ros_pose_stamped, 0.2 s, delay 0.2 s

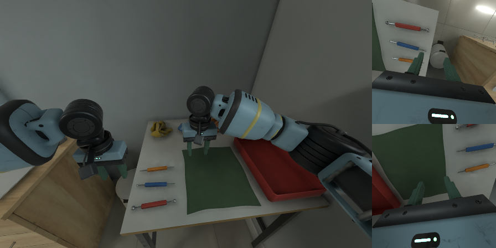R 549 -86 148, 0 0 -100, -1 100 0, 50. L 476 191 151, 1 1 -100, 0 100 1, 50. Base. Head -6 34. Camera 223 -9 503, 82 -8 -57, -10 -99 0
right_pose: {position: {x: 0.5491, y: -0.0864, z: 0.1478}, orientation: {x: -0.006, y: 1.000, z: -0.002, w: 0.000}}
right_gripper: {position: 0.0501}
left_pose: {position: {x: 0.4760, y: 0.1912, z: 0.1510}, orientation: {x: 0.000, y: 1.000, z: 0.003, w: 0.003}}
left_gripper: {position: 0.0499}
base: {forward: 0.0000, left: 0.0000, turn_left: 0.000}
head: {pan: -0.100, tilt: 0.601}

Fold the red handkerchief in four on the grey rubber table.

right_pose: {position: {x: 0.5491, y: -0.0866, z: 0.1479}, orientation: {x: -0.005, y: 1.000, z: -0.002, w: 0.000}}
left_pose: {position: {x: 0.4763, y: 0.1912, z: 0.1513}, orientation: {x: 0.000, y: 1.000, z: 0.003, w: 0.004}}
base: {forward: -0.1024, left: 0.0322, turn_left: 0.002}
